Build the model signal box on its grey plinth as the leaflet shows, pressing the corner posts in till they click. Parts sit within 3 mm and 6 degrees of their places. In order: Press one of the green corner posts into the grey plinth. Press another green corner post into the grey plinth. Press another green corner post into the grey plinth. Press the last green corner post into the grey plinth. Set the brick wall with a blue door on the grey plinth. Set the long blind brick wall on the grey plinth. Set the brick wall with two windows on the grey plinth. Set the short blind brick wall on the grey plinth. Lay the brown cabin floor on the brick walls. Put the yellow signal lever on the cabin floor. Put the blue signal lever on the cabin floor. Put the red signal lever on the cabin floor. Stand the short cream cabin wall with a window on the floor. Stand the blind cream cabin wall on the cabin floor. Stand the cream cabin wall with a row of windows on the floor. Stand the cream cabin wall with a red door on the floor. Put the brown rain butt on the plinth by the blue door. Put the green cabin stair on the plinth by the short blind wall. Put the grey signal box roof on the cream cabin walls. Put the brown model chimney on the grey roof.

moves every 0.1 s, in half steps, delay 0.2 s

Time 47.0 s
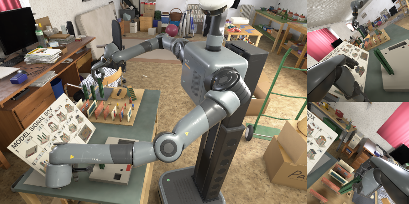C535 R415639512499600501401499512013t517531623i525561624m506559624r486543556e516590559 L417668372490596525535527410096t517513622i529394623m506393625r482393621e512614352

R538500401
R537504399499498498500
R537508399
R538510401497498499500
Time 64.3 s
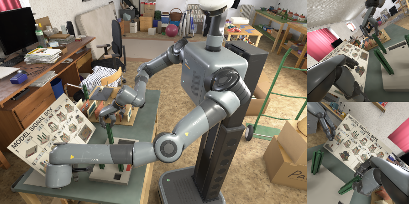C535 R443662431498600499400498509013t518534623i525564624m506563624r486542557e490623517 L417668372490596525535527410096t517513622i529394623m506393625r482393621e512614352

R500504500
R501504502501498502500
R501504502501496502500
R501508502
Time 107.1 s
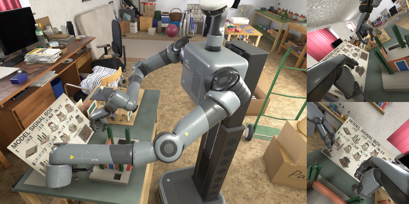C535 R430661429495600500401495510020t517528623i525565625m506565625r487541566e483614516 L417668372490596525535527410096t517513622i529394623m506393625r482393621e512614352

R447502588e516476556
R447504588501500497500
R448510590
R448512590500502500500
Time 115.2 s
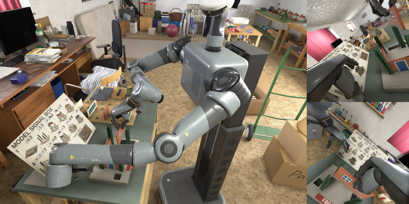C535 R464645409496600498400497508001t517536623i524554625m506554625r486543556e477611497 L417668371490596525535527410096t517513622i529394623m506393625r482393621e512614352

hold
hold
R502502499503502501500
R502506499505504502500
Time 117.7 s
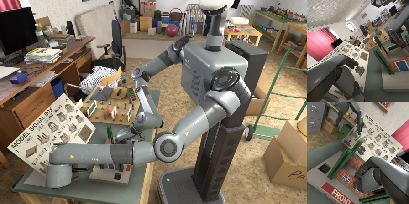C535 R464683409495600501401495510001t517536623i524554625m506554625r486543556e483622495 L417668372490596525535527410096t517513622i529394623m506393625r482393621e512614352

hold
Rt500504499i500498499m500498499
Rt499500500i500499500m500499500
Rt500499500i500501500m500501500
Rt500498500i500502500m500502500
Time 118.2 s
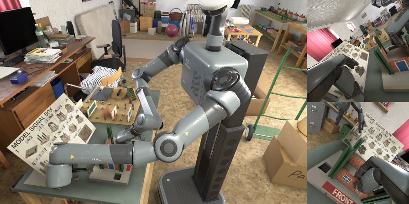C535 R464684409495600501401495510003t516535624i524555625m506554625r486543556e483622495 L417668372490596525535527410096t517513622i529394623m506393625r482393621e512614352

Rt500498500i500503500m500503500
Rt500497500i500503500m500503500
Rt500496500i501507500m500507500r500499504
Rt500498500r500498506
Rr500498507
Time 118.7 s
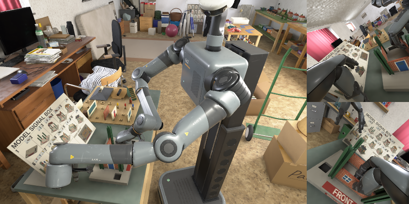C535 R464685409495600501401495510010t516532624i525559625m506558625r487542557e483622495 L417668372490596525535527410096t517513622i529394623m506393625r482393621e512614352

Ri500501500r500499506
hold
Rr500500502
Rr500500501
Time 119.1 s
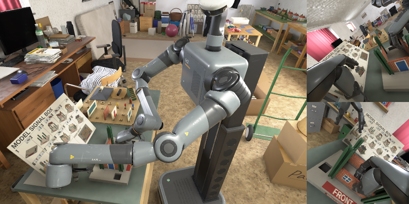C535 R464685409495600501401495510015t516531624i525563625m506563625r487540565e483622495 L417668372490596525535527410096t517513622i529394623m506393625r482393621e512614352

Rr500500501
hold
R500486500t500498500i500502500m500502500
R500460500
R498432507i500502500
R494412517e480468522
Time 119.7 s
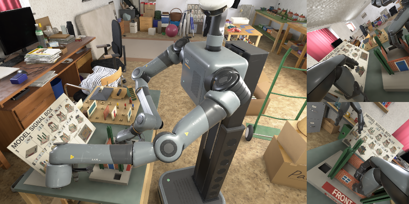C535 R464680409495600501401495510018t516530624i525564625m506564625r487540567e483621495 L417668372490596525535527410096t517513622i529394623m506393625r482393621e512614352

R482410539
R468426563
R460448583501500497500
R456468595e509460595
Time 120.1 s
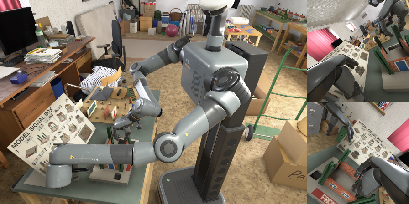C535 R460662417495600500401495510019t516529624i525565625m506565625r487540567e479614505 L417668371490596525535527410096t517513622i529394623m506393625r482393621e512614352

R453482598e518456596
R453494597499502498500e528460594
R453504597e535460587
R453510598e541460581
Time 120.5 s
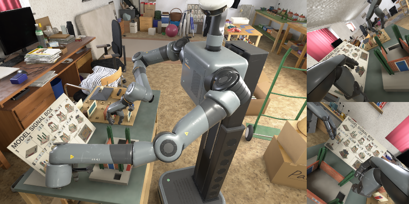C535 R450658438497600500401497511019t516529624i525565625m506565625r487540567e483605526 L417668372490596525535527410096t517513622i529394623m506393625r482393621e512614352

R451514599e544460571
R453520598499500498500e544460562
R455526598e544462554
R454528596500502500500e539468543
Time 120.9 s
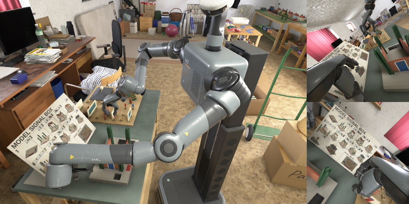C535 R439661460498600500401498511019t516529624i525565625m506565625r487540567e493596542 L417668372490596525535527410096t517513622i529394623m506393625r482393621e512614352

R454532594500502500500e533474532
R455538591e529478526
R458544588
R459550586499500498500
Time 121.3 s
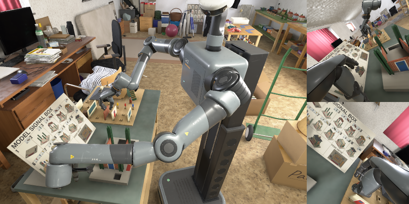C535 R429668481499600500401499512019t516529624i525565625m506565625r487540567e500590550 L417668372490596525535527410096t517513622i529394623m506393625r482393621e512614352

R465550573
R476544550
R489530528
R495512510501502502500
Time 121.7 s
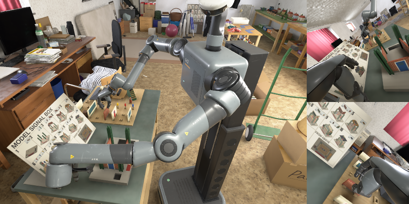C535 R422679496500600500401500511019t516529624i525565625m506565625r487540567e503591552 L417668372490596525535527410096t517513622i529394623m506393625r482393621e512614352

hold
hold
hold
hold
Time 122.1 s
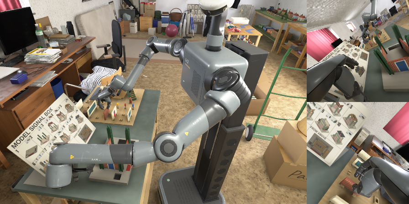C535 R421680498499600500401499512019t516529624i525565625m506565625r487540567e503592552 L417668372490596525535527410096t517513622i529394623m506393625r482393621e512614352

L500498500
Re501500502 Le502510495
R502498499
Re501504504 Le504518492
Re501506504 Le505522492
Re504510505 Le505526492
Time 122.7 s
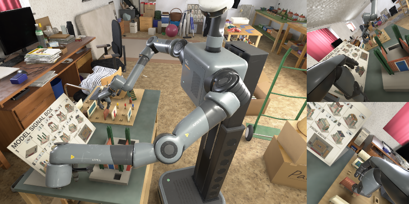C535 R421680498499600500401499512019t516529624i525565625m506565625r487540567e503592552 L417668372490596525535527410096t517513622i529394623m506393625r482393621e513616351

Re504510505 Le503524490
R500498500e504512505 Le503526490
Re504512505 Le503528490
Re506512504 Le503530490
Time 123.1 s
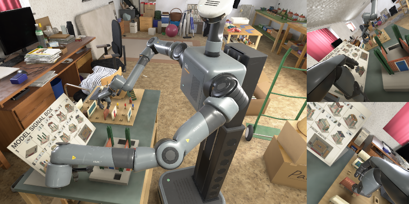C535 R421680498499600500401499512019t516529624i525565625m506565625r487540567e504595553 L417668372490596525535527410096t517513622i529394623m506393625r482393621e514622349

Re506516504 Le503530490
Re506516504 Le501530491
Re506516504 Le501530491
Re508516504 Le501530491
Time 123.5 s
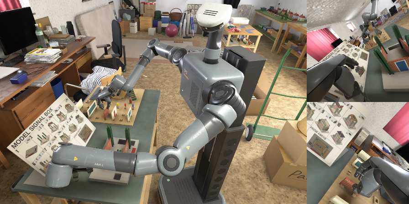C535 R421680498499600500401499512019t516529624i525565625m506565625r487540567e505598554 L417668372490596525535527410096t517513622i529394623m506393625r482393621e514628347

Re508518504 Le499530492
Re508520504 Le498530494
Re508520504 Le498528494
Re507518502 Le498526494
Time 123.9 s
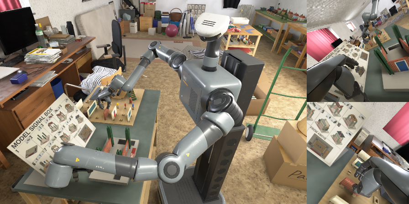C535 R421680497499600500401499512019t516529624i525565625m506565625r487540567e507602555 L417668372490596525535527410096t517513622i529394623m506393625r482393621e514635345

Re507518502 Le498526494
Re507520502 L502500499e496526495
Re507520502 Le496526495
Re509520501 Le496524495
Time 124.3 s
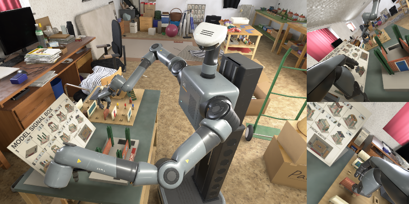C535 R421680498499600500401499512019t516529624i525565625m506565625r487540567e509606556 L417668372490596525535527410096t517513622i529394623m506393625r482393621e514641344

Re509522501 Le494524496
Re509524501 Le495524498
Re507524502 L500500500e495524498
Re507524502 Le493522498
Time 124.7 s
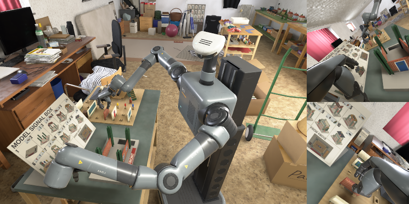C535 R421680498499600500401499512019t516529624i525565625m506565625r487540567e510611556 L417668372490596525535527410096t517513622i529394623m506393625r482393621e513647343

Re506522500 L500502500e495520498
R500500500e504518500 Le496516500
Re504514500 Le496512500
hold
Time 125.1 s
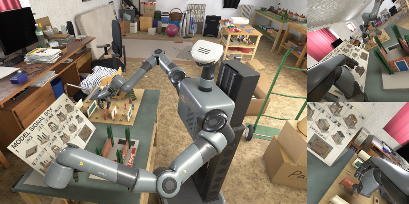C535 R421680497499600500401499512019t516529624i525565625m506565625r487540567e512616556 L417668372490596525535527410096t517513622i529394623m506393625r482393621e512651343

R500502500e503510501 Le498508501
Re503508501
hold
L500500500
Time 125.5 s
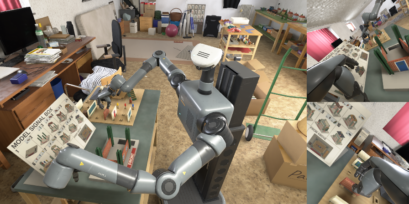C535 R421681498499600500401499513019t516529624i525565625m506565625r487540567e512618556 L417668372490596525535527410096t517513622i529394623m506393625r482393621e511653343

hold
hold
R500490500500490500500
R496480500500480500500
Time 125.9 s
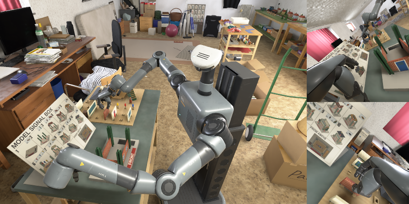C535 R421680498499600500401499513019t516529624i525565625m506565625r487540567e512618556 L417668372490596525535527410096t517513622i529394623m506393625r482393621e511653343

R486472497500472500500
R476472494500466500500
R469480492500464500500
R466488494500464500500
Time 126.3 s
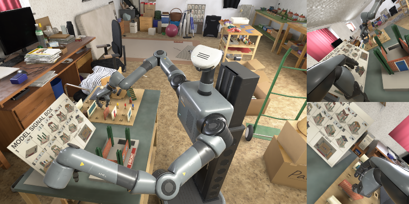C535 R418675497500600500400500492019t516529624i525565625m506565625r487540567e513616556 L417668372490596525535527410096t517513622i529394623m506393625r482393621e511653343

R466492494500464500500
R468494495500464500500
R469498492500464500500
R469500492498462501500
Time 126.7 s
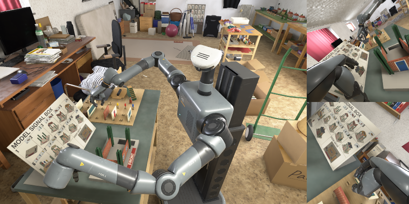C535 R411673495500600500406500465019t516529624i525565625m506565625r487540567e508618554 L417668372490596525535527410096t517513622i529394623m506393625r482393621e511653343

R467502493498462501500
R468502495501464502500
R470502494501464502500
R470504494500464500500
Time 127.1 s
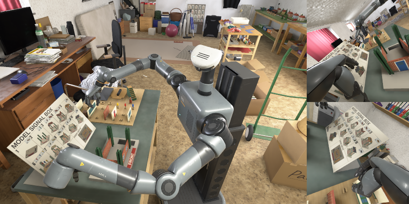C535 R404674494500600500420500440019t516529624i525565625m506565625r487540567e501622551 L417668372490596525535527410096t517513622i529394623m506393625r482393621e511653343

R470506494500464500500
R469508492501462502500
R470508494500462500500
R467508493500464500500
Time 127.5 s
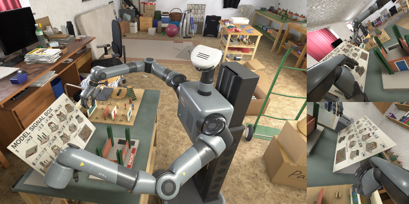C535 R397675492500600500440500420019t516529624i525565625m506565625r487540567e492628544 L417668372490596525535527410096t517513622i529394623m506393625r482393621e511653343

R467510493501464502500
R466512494503464501500
R466514494502464499500
R467516493500466500500
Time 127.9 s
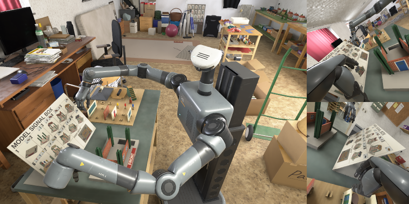C535 R389677491500600500464500407019t516529624i525565625m506565625r487540567e481633532 L417668372490596525535527410096t517513622i529394623m506393625r482393621e511653343

R472516493501474502500
R483516495501482502500
R496510500502490499500
hold
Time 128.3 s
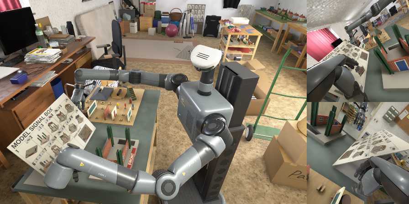C535 R384680489500600499485499401019t516529624i525565625m506565625r487540567e472632511 L417668371490596525535527410096t517513622i529394623m506393625r482393621e511653343

hold
hold
hold
hold
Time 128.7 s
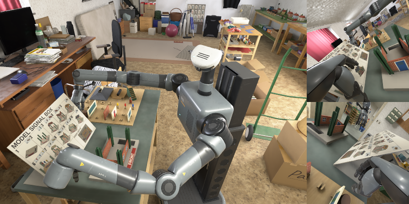C535 R384681489500600500486500401019t516529624i525565625m506565625r487540567e471631508 L417668372490596525535527410096t517513622i529394623m506393625r482393621e511653343

R500472500
R500448500
R500442500
R500448500e498468471
R501452497e497472475
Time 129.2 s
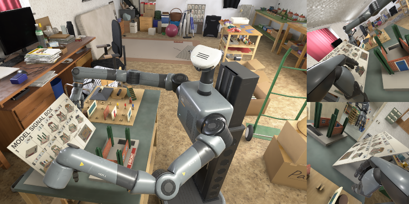C535 R383674490500600500486500401019t516529624i525565625m506565625r487540567e470627506 L417668372490596525535527410096t517513622i529394623m506393625r482393621e511653343

R504452499e497482482
R503440501500502500500e502480489
R504424500500506500500e501464487
R504444500
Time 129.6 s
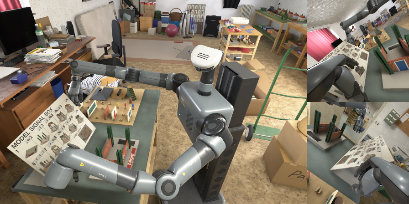C535 R384662489500600500486500401019t516529624i525565625m506565625r487540567e470622502 L417668372490596525535527410096t517513622i529394623m506393625r482393621e511653343

R504478499
hold
hold
hold
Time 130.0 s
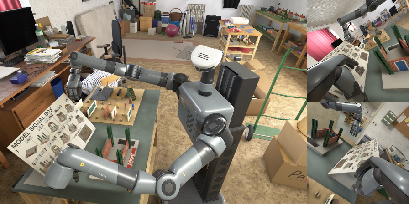C535 R384653489500600500483500401019t516529624i525565625m506565625r487540567e470618501 L417668371490596525535527410096t517513622i529394623m506393625r482393621e511653343

R501502502500506500500e503536548
R508506504500510500500
R515508507500512500500
R517508506500516500500
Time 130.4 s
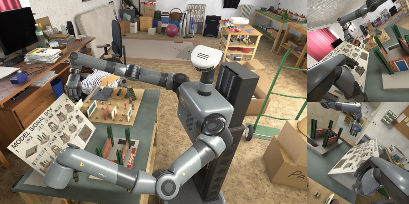C535 R384653489500600501480501402019t516529624i525565625m506565625r487540567e472626511 L417668371490596525535527411096t517513622i529394623m506393625r482393621e511653343

R523512504498524501500
R530518506498534501500
R533520509500538500500
R533518509499538498500
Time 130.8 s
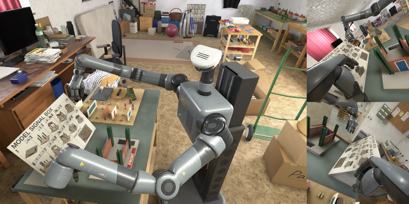C535 R389656490500600501465500406019t516529624i525565625m506565625r487540567e479636528 L417668371490596525535527411096t517513622i529394623m506393625r482393621e511653343

R530516506497538499500
R529516504498536501500
R529518504500536500500
R528518507500538500500
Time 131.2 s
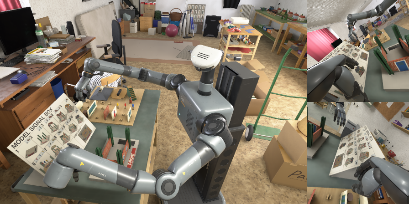C535 R396660492500600500439500421019t516529624i525565625m506565625r487540567e489641541 L417668372490596525535527410096t517513622i529394623m506393625r482393621e511653343

R526518507500538500500
R525518505499538498500
R525518505499538498500e534482528
R525518505500538500500e532484524
